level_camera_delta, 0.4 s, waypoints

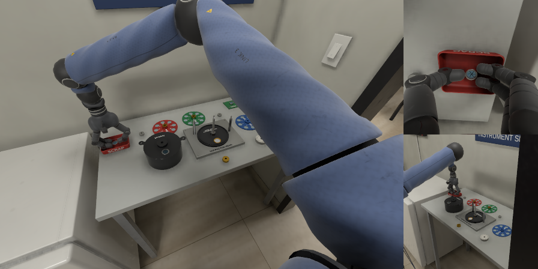R -410 555 537, 0 100 0, -92 0 -40, 21, tips 0 -23 157, 15 20 159, -15 21 158. Base. Head -13 43. Camera 568, 0 68 73, 100 0 0

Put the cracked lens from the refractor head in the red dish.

R500499500500500500514t500493503i500505501m500510503
